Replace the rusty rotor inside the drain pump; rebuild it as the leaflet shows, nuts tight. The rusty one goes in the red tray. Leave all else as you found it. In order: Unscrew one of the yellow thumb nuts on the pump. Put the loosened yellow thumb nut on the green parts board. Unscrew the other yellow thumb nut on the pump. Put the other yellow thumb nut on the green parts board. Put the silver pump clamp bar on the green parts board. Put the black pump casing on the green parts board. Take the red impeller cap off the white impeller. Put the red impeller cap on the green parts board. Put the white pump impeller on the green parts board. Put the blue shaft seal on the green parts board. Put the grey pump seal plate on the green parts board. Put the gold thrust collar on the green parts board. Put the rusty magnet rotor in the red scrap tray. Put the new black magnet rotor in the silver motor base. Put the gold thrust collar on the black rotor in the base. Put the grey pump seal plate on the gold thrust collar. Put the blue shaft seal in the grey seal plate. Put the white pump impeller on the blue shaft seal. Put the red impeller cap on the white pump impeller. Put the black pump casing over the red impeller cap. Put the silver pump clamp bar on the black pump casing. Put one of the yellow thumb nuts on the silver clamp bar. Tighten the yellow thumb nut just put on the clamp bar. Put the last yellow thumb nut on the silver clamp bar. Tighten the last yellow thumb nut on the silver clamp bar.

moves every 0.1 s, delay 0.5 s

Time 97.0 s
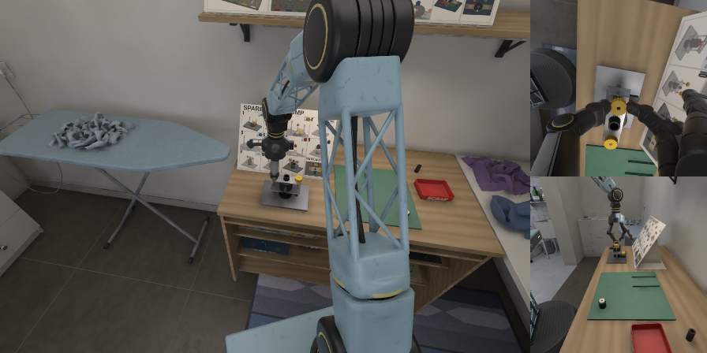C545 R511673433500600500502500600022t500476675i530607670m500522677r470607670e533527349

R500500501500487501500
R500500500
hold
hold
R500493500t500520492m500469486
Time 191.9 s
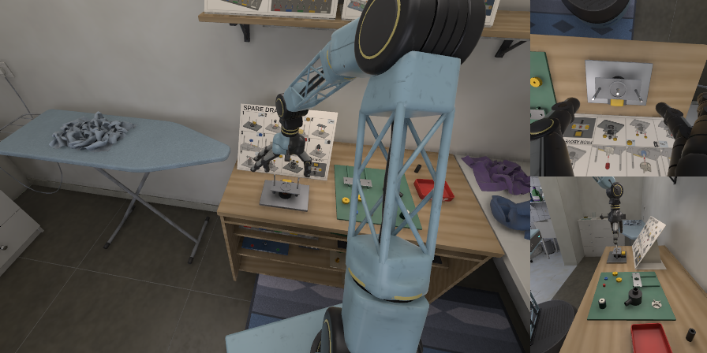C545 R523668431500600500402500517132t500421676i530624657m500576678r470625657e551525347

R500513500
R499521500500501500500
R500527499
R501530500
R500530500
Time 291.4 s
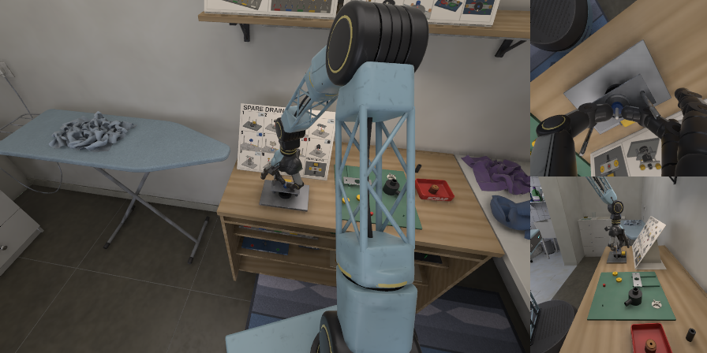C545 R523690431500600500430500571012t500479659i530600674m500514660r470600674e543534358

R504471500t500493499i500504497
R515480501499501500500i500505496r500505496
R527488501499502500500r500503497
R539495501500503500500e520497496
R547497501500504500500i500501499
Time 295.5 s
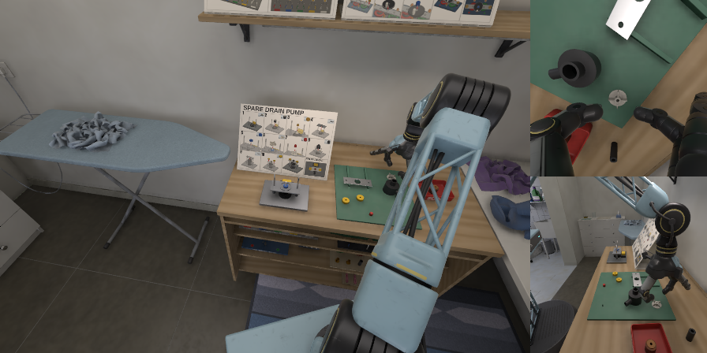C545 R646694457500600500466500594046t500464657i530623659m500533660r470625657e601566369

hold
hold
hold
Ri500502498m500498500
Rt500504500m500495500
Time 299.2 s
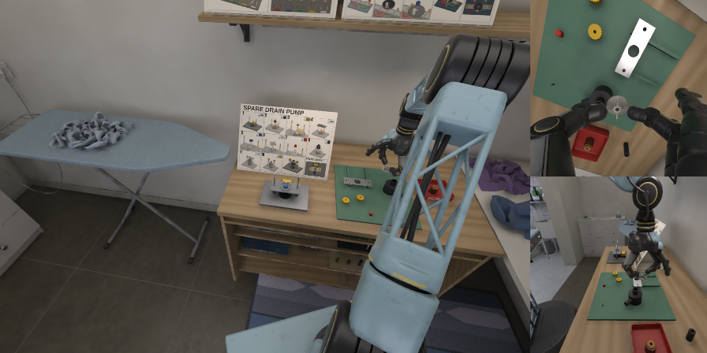C545 R626677445500600501477499597030t500470658i530601674m500523660r470600673e588545358

R448494487500507500500
R447495488499506500500
R447496489499506500500e477489491
R447497490499506500500
R447497489500506501500
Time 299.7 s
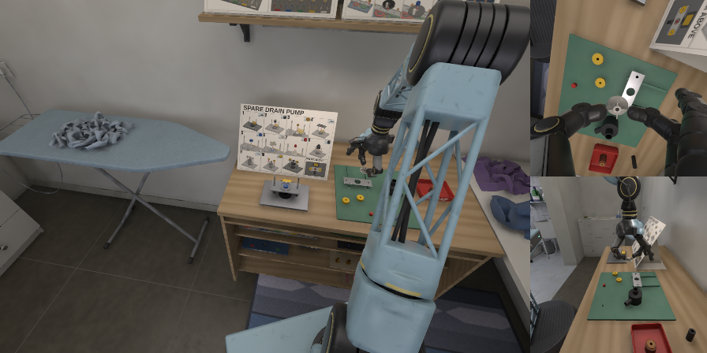C545 R599671437500600500488500599030t500470658i530601674m500523660r470600673e573532351

R446497491500506501500
R447497491499506500500
R446498492499506500500
R446499494500506501500
R447500496500506501500
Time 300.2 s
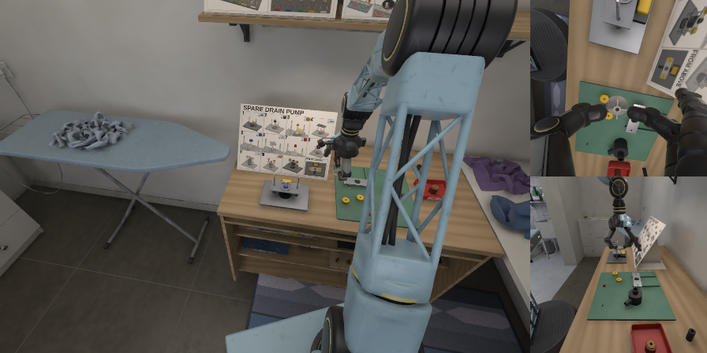C545 R571669431501600500500500600030t500470658i530601674m500523660r470600673e558524345

R449502500500505500500
R453504504500504500500
R466507510500503501500
R481510515500503501500
R492515512
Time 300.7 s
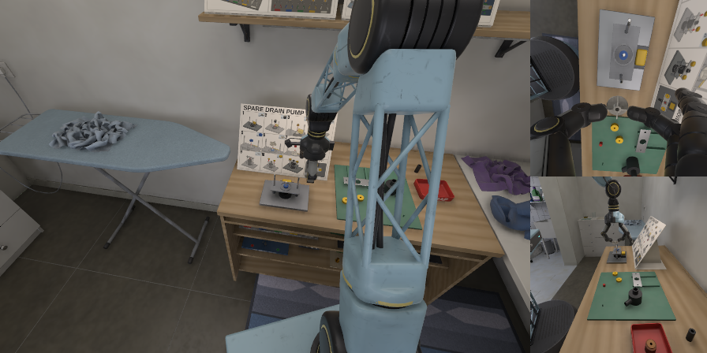C545 R542668427500600500512500599030t500470658i530601674m500523660r470600673e545521342

R497520504
R500520500
R501516499
R501509500
hold
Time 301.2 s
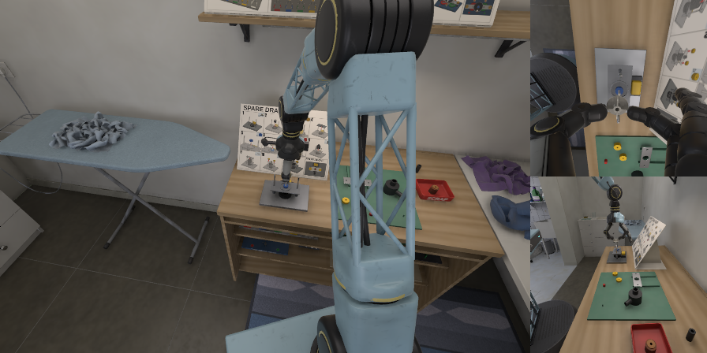C545 R523672431500600500519500598030t500470658i530601674m500523660r470600673e535524346

hold
hold
R500501499500499500500
R500502499
R500503500500499500500
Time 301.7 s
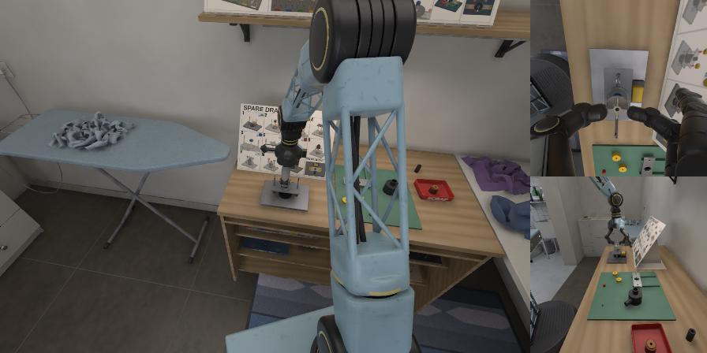C545 R523680431500600500519500598030t500470658i530601674m500523660r470600673e534528351

R500503500
R500503500
R500503500
R500503500
R500503500
hold
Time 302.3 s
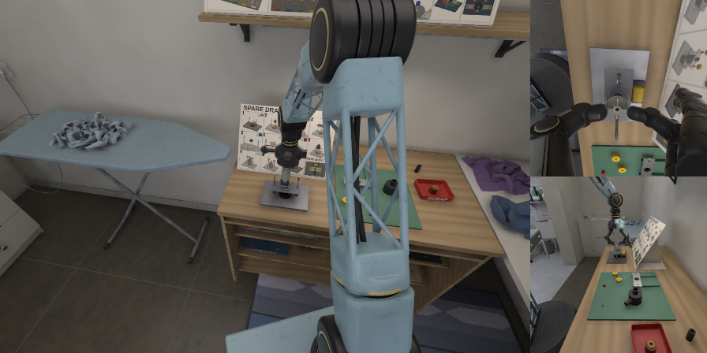C545 R523681431500600500518500598030t500470658i530601674m500523660r470600673e534528351

hold
hold
R500505500
R500510500
R500511500
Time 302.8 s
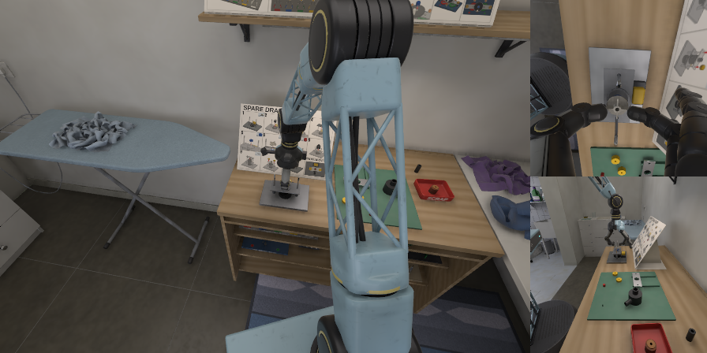C545 R523682431500600500518500598030t500470658i530601674m500523660r470600673e534529352

R500509500
hold
R500502500
hold
hold
Rt500502499m500498499
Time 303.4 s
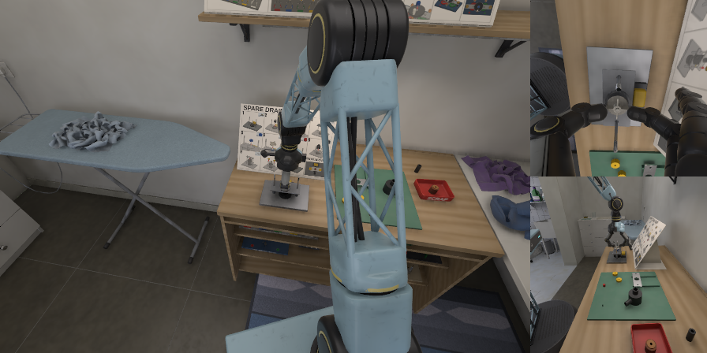C545 R523686431500600500518500598030t500470658i530601674m500523660r470600673e534531354

Rt500499500m500499500
Rm500501500
hold
Rt500498500m500502500
Rt500497500i500509495m500505500r500509495
Rt500494500i500516490m500508500r500514492
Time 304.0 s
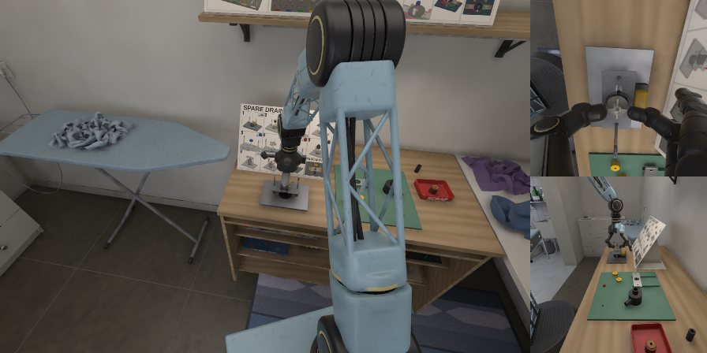C545 R523687431500600500518500598030t500470658i530601674m500523660r470600673e534532355

Ri500516489m500508500r500515491
Rt500497500i500514489r500513491
Ri500510492r500511492
R500499500r500508493
R500496500r500505496
R500494500i500501499
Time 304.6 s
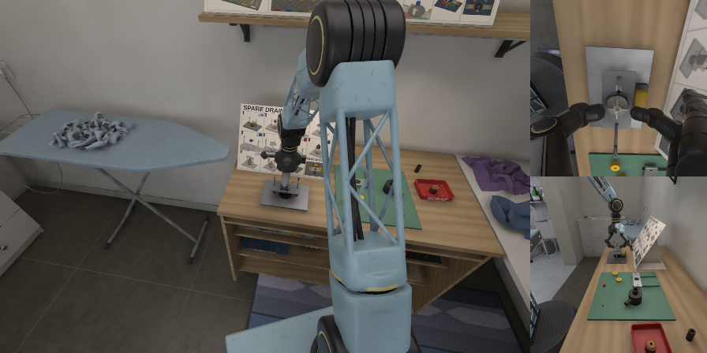C545 R523687431500600500518500598040t500466658i530612667m500530660r470610668e534532355

R501494500
R501496500
R500498500
hold
hold
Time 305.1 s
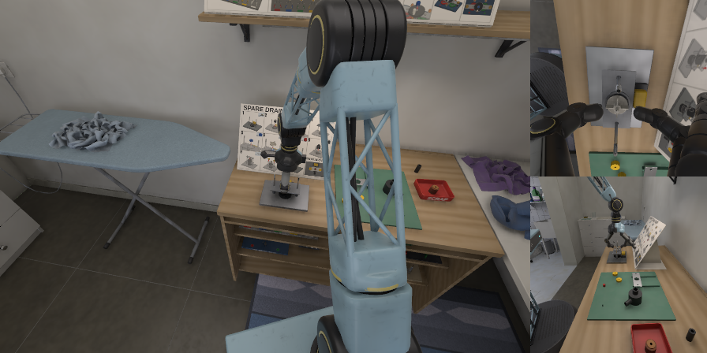C545 R523686431500600500518500598046t500464658i530624658m500533660r470623658e534531355

hold
R500493499t500502500m500496500
R500486499t500505500m500493500
R500478500t500509500m500495500
R502475500t500506500m500495500
R509478498500501500500t500504500m500495500
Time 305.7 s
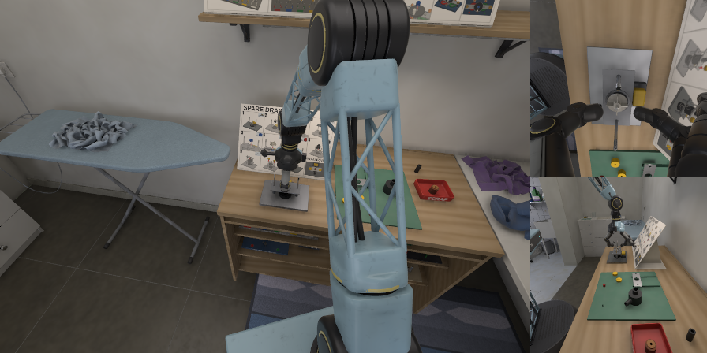C545 R523684431500600500518500598046t500464658i530624657m500533660r470625657e534530354

R518485495500503500500t500503500m500495500
R529494491499505500500
R539500488499506500500t500503500
R546505486500507500500t500500499i500499501m500497499
R549508484500508500500t500501499i500494505m500495498r500496503
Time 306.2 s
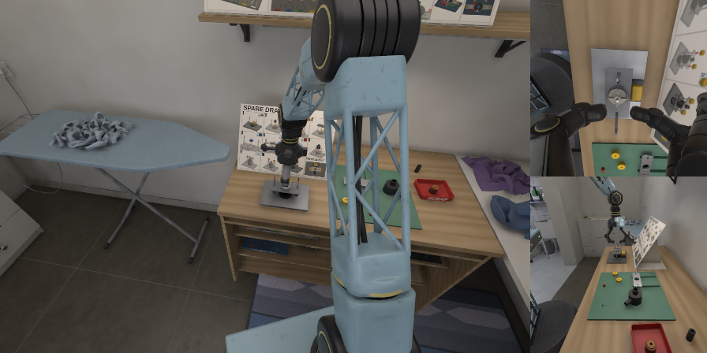C545 R524676431500600500518500598033t500471658i530624657m500527660r470625657e535527349

R549509485500509500500t500501500i500501500m500501500r500500499
R549510485500509499500m500502500r500501499
R549511485500509499500m500503501
R549511484500509500500t500501500
R549511484500509500500
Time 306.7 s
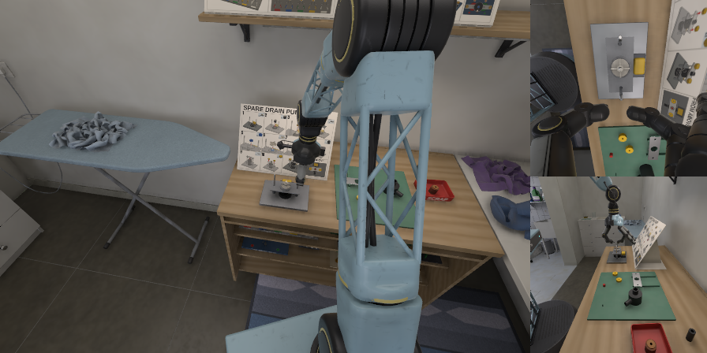C545 R540673426500600500527500596025t500474658i530624657m500522660r470625657e541523344

R549512484499509500500
R548513486500509499500
R548514486500509499500
R547514485500509500500
R545515486500508500500
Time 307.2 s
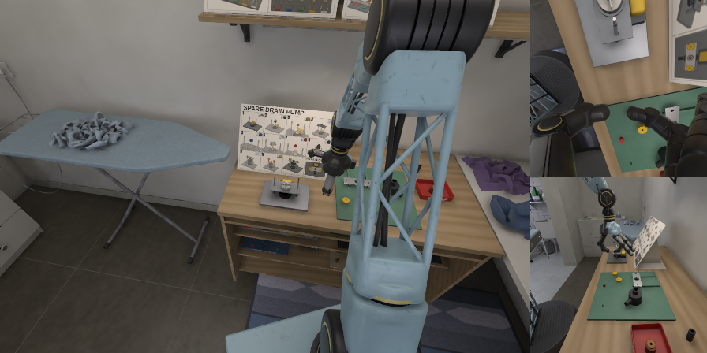C545 R567679418500600500542500591025t500475658i530624657m500522660r470625657e552523344

R539515487500506500500
R531515490500505499500
R521513494500504499500
R512512496
hold
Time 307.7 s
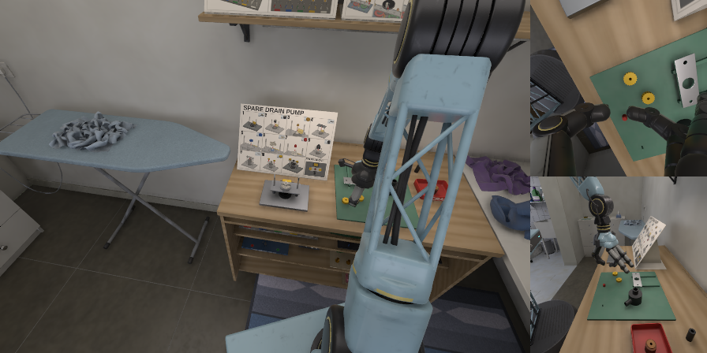C545 R593686410500600500557500582024t500475658i530624657m500523660r470625657e563526346

R501502499
hold
R500500500
R500500500
R500506500500501500500
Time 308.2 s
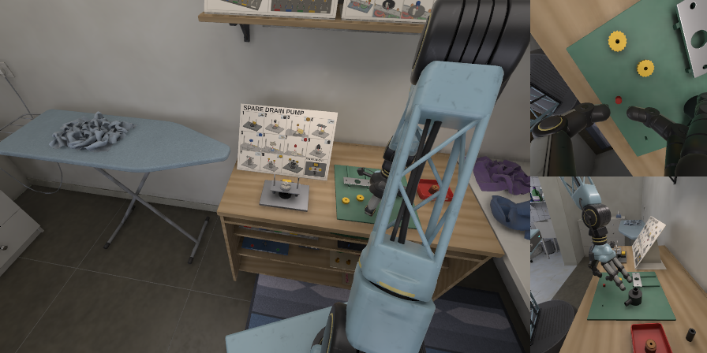C545 R607694405500600500564500577024t500475658i530624657m500523660r470625657e572530349

R500512500
R500516501
R500515500
R500513500
R500510500
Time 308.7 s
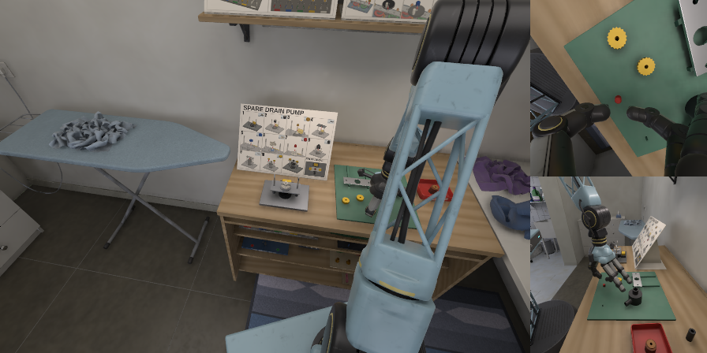C545 R608695405500600500564500577024t500475658i530624657m500523660r470625657e572530349

hold
R499501500
hold
hold
Rt500502500m500498500
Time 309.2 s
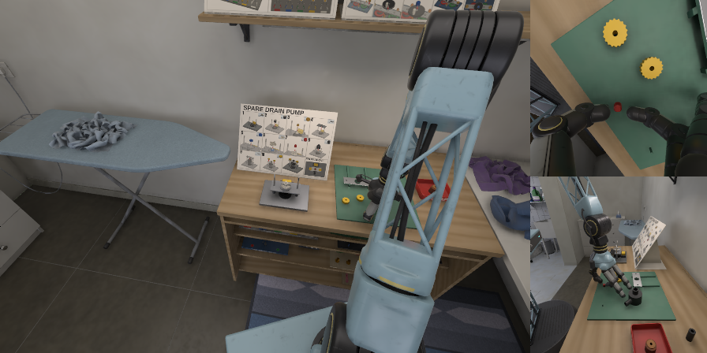C545 R608702405500600500564500576024t500475658i530624657m500523660r470625657e574535354

Rt500505500m500495500
hold
Rt500504500m500495500
Rt500503500m500495500
Rt500503500m500495500
Rt500504500m500495500
Rt500504500m500495500
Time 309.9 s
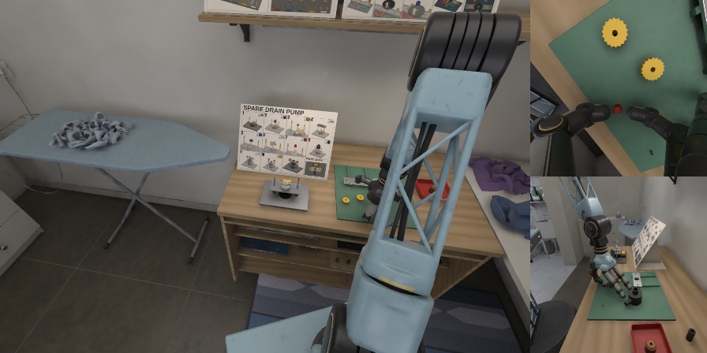C545 R608703405500600500564500577021t500477658i530624657m500521660r470625657e575535355

Rt500504500m500495500
Rt500501499i500499501m500498499r500499501
Rt500502497i500494505m500495496r500495504
Ri500493506r500493506
Rt500504498i500492506m500494497r500493506
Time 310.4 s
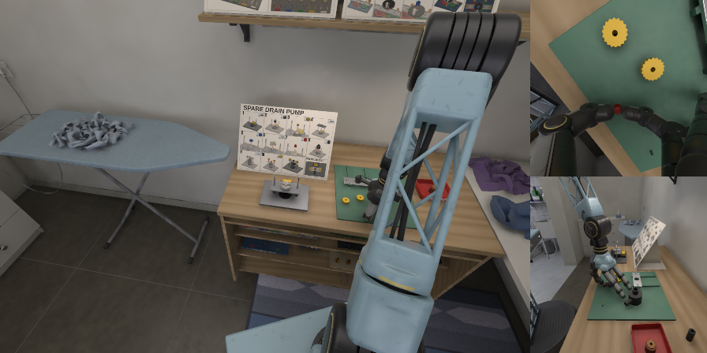C545 R608703405500600500564500577008t500482658i530624657m500513660r470625657e575535354

Ri500492506r500492506
Ri500492506r500492506
R500497500i500492505r500492505
R500494500i500492505r500492505
R500489500i500493504r500494504
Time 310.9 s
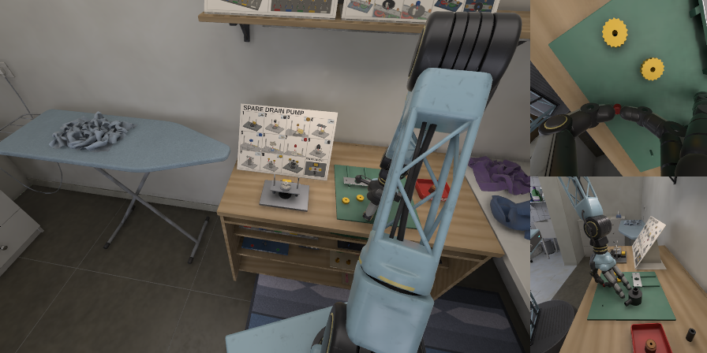C545 R608703405500600500564500577006t500482658i530620661m500512660r470620661e575535354

R500486500i500493504r500493504
R500487500
R500490500
R501494500i500498501r500497501
hold
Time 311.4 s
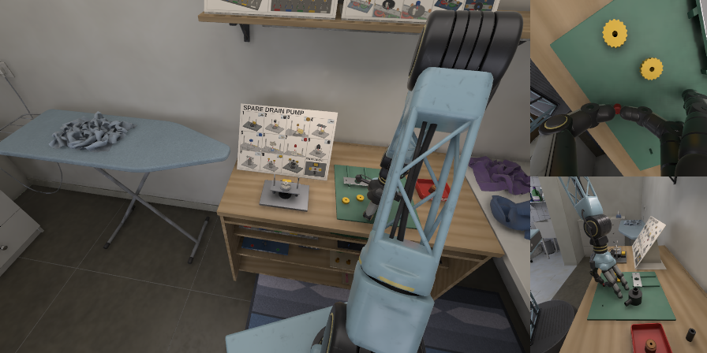C545 R608702405500600500564500577006t500483658i530608669m500512660r470609669e574535354

hold
R500500500
R499499500
R498495500500498500500
R496490501500496500500
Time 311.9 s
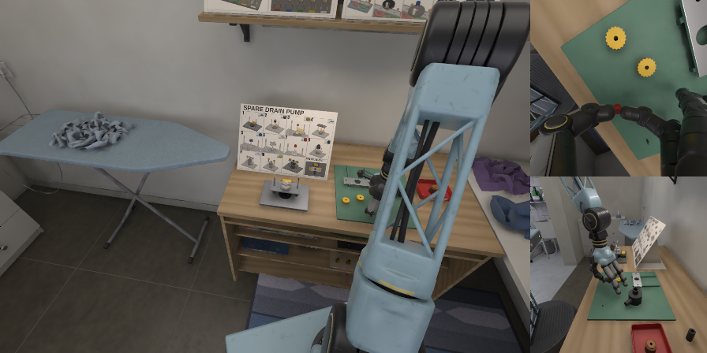C545 R608696405500600500564500577006t500483658i530601673m500512660r470601673e573531350

R490484503500493500500
R481480506500490500500
R470479509500486500500
R462480511500483500500
R459482513500482500500
R458484513500482500500e487492492
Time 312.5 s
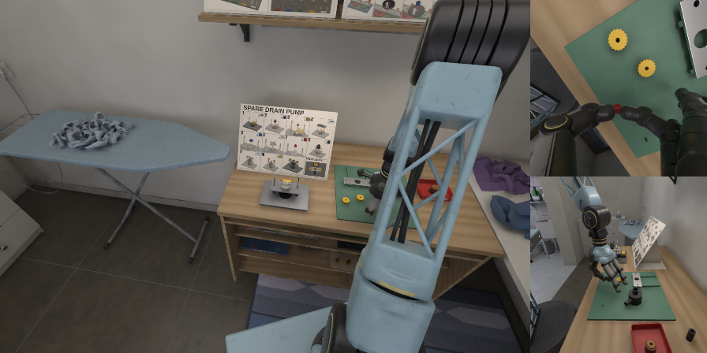C545 R607694406500600500562500578006t500483658i530601674m500512660r470600674e572530349

R457486513500481500500e488494493
R458487512499481501500
R458488513499481501500
R458489514500482500500
R457490513500482500500
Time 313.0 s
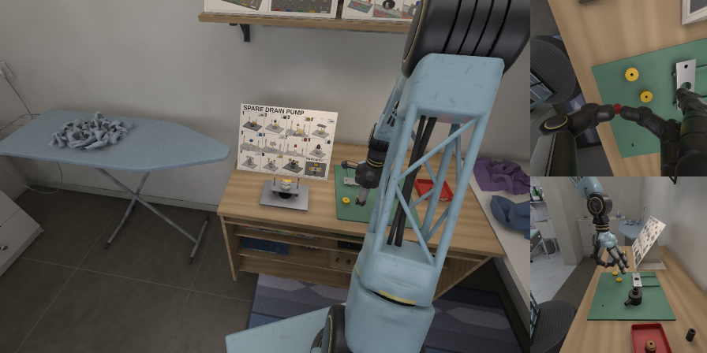C545 R591683410500600500540500592006t500483658i530601674m500512660r470600674e564524343

R457490513500482501500
R457490513500481501500
R457490513500481501500
R456491513500481500500
R455493514500482500500
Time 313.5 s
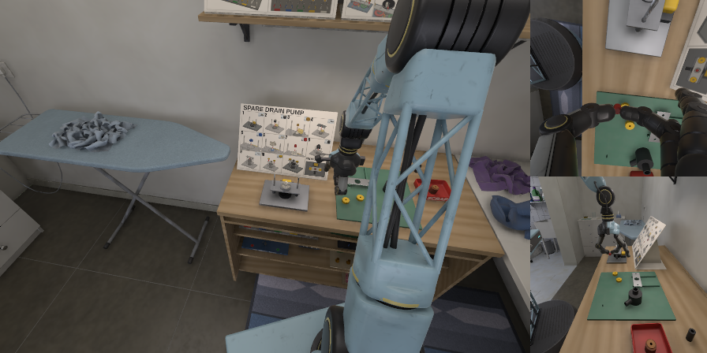C545 R568676417500600500506500600006t500483658i530601674m500512660r470600674e556521341

R455494514500482501500
R456496513500483501500
R463500511500485500500
R472507508500488500500
R485517504500493501500
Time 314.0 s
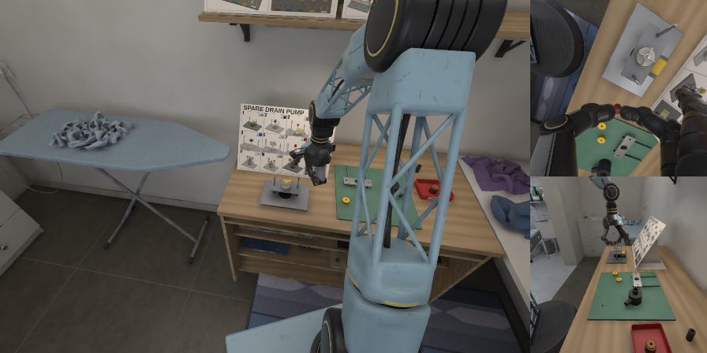C545 R545671424500600500471500596006t500483658i530601674m500512660r470600674e550521342

R496523502
R501523500
R500517500
R500508499501500500500
hold
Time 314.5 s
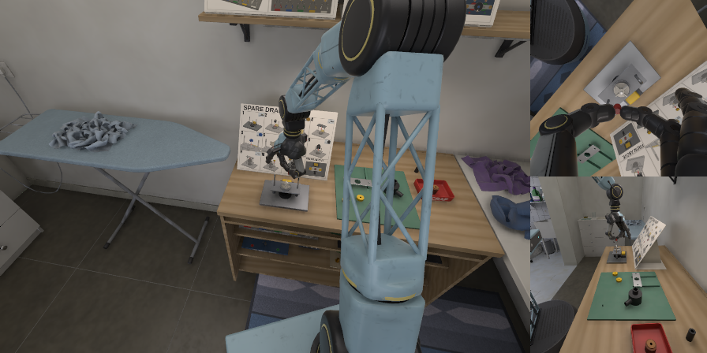C545 R524671430501600499444501583006t500483658i530601674m500512660r470600674e544525347

R500500500
hold
hold
R501501500
R501502500
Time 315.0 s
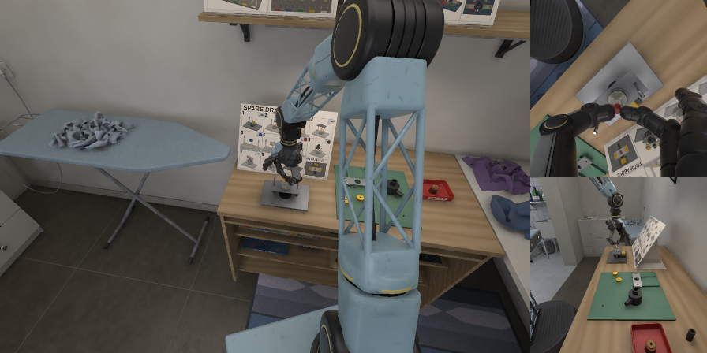C545 R523680431500600499443500582006t500483658i530601674m500512660r470600674e544529353

R501503500
R500503500
R500503500
R500503500
R500503500
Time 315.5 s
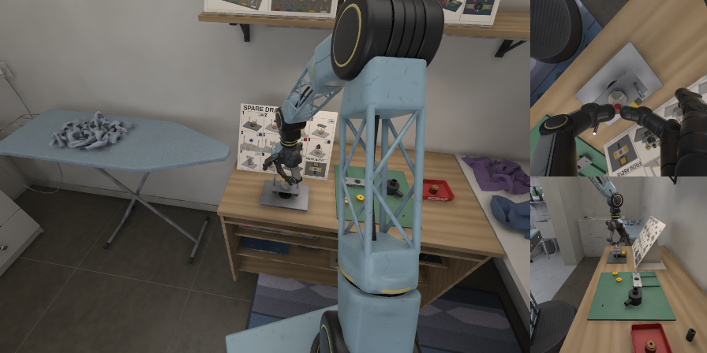C545 R523680431500600500443500582006t500483658i530601674m500512660r470600674e544529353

R500502500
hold
hold
R500502500m500492496r500501500
R500503500t500507496i500501499m500488494r500502499
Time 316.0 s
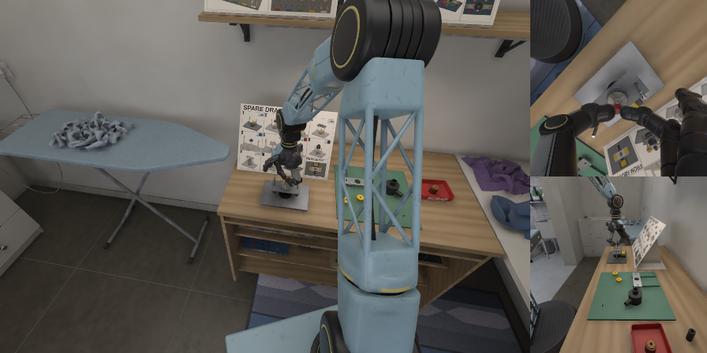C545 R523682431500600500443500582006t500483658i530601674m500512660r470600674e544530354

R500504500t500510495i500499501m500485492r500499501
R500503500i500497502m500485491r500496502
R500503500t500510494i500495502r500495502
R500504500r500496502
R500505500i500497501r500497501
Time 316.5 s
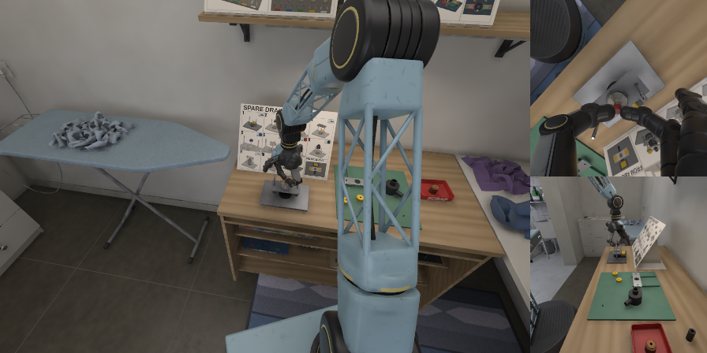C545 R523683431500600500443500582006t500483658i530601674m500512660r470600673e543530354

R500506500
R500506500
hold
hold
R500503500
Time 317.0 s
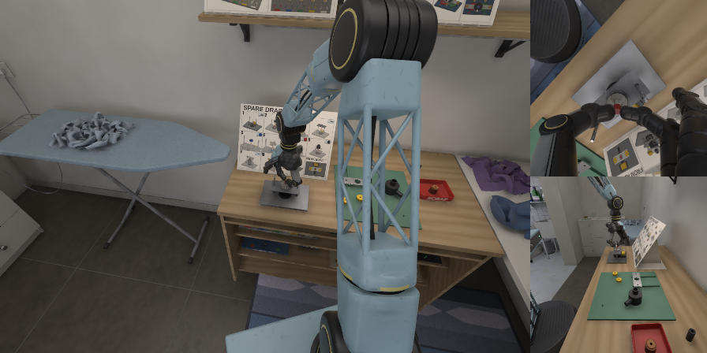C545 R523684431500600500443500582006t500483658i530596675m500512660r470596675e543531355

R500501500
R500499500
R500498500
R500497500
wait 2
Rt500508496m500488494
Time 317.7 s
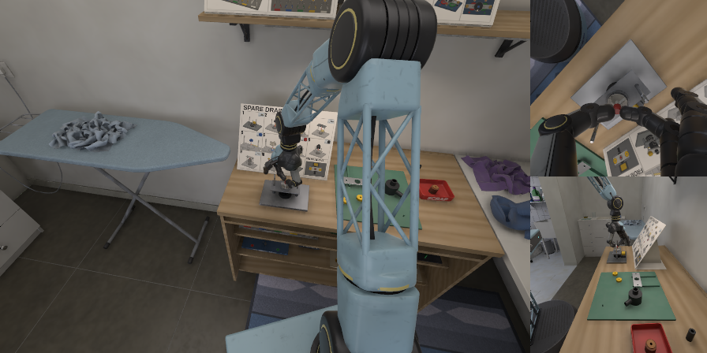C545 R523684431500600500443500582006t500482658i530595676m500512660r470595676e543531355

Rt500503499m500496498
Rt500499500m500501500
hold
Rt500498499m500502499
Rm500502500
Rt500496500i500514493m500506500r500514493
Rt500494500i500520489m500508500r500517491
Rt500491500i500520488m500511500r500520488
Ri500515489r500517488
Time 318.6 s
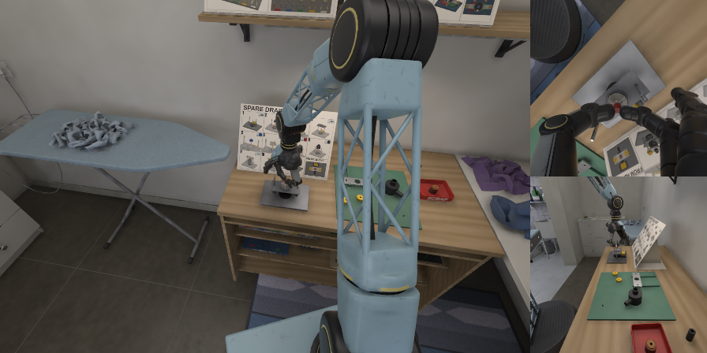C545 R523683431500600500443500582007t500482659i530595676m500512661r470595676e543530354

Rt500496499i500511491r500513491
Rr500508494
Rr500503497
Ri500502498r500501499
R501499500
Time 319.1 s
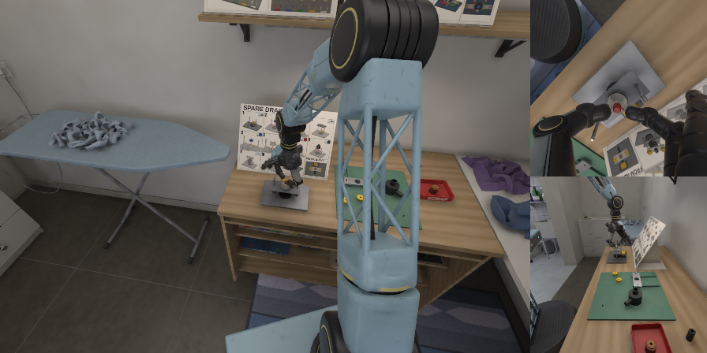C545 R523683431500600500443500582024t500475659i530615665m500522660r470613666e543530354

R501494500
R500487500
R500479500
R502474500
R511478501
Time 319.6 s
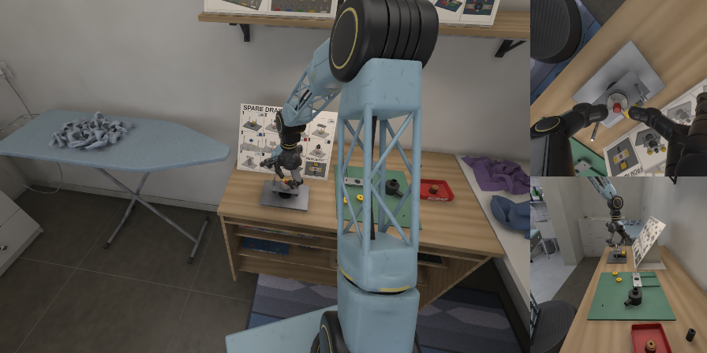C545 R523683431500600500443500582030t500472657i530624657m500525661r470624658e543530354

R522484502
R536491502
R545494502
R550496503
R552497503
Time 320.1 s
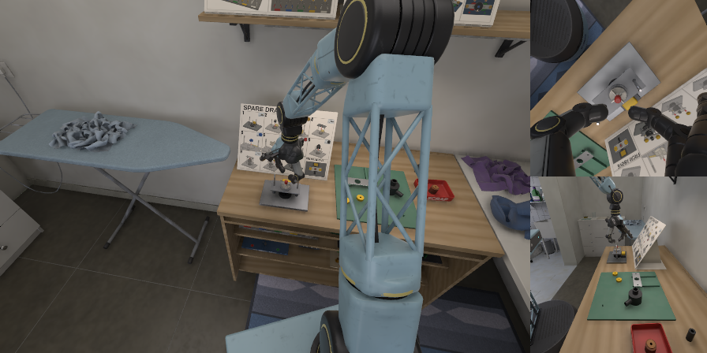C545 R524674431500600500442500582030t500472657i530624657m500525661r470625657e544527350

R553499503
R553499503
R553500503
R553501503
R553501503
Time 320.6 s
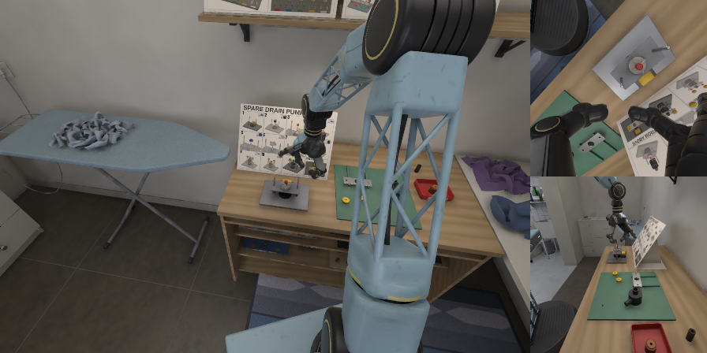C545 R545670432500600500443500582030t500472657i530624657m500525661r470625657e553524346

R553501502
R553501502
R553502503
R553504503e527511503
R553504503e528512503
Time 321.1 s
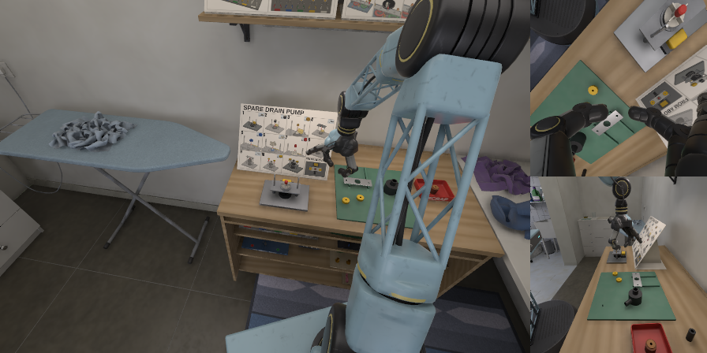C545 R574670434499600500442500582030t500472657i530624657m500525661r470625657e565526346

R553505503
R552506503
R550509503
R548510502
R541513502
